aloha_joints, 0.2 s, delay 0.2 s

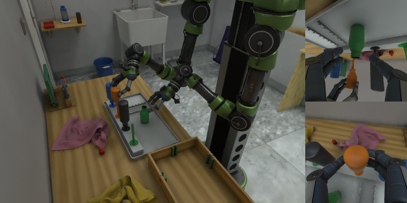R joints 8 2 129 56 -96 71, 558 -156 191, 75 20 -63, 27 -96 1, 40, tips 0 -29 145, 12 28 147, -12 29 147. L joints -60 -7 127 -57 -98 -64, 409 -64 116, 61 -35 -71, 50 87 0, 56, tips 0 37 145, 12 -36 147, -12 -36 147. Torso joints 569. Base. Camera 790 755 786, -35 -74 -58, -90 43 0
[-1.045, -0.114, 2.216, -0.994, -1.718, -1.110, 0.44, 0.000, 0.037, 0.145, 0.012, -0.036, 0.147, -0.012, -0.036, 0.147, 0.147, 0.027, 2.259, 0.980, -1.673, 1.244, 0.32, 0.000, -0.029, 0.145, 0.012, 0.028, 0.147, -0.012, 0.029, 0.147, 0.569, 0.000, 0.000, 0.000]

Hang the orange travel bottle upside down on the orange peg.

[-1.044, -0.114, 2.216, -0.994, -1.717, -1.110, 0.44, 0.000, 0.037, 0.145, 0.012, -0.036, 0.147, -0.012, -0.036, 0.147, 0.143, -0.066, 2.145, 0.965, -1.555, 1.073, 0.20, 0.000, -0.019, 0.142, 0.012, 0.021, 0.145, -0.012, 0.020, 0.145, 0.569, 0.000, 0.000, 0.000]
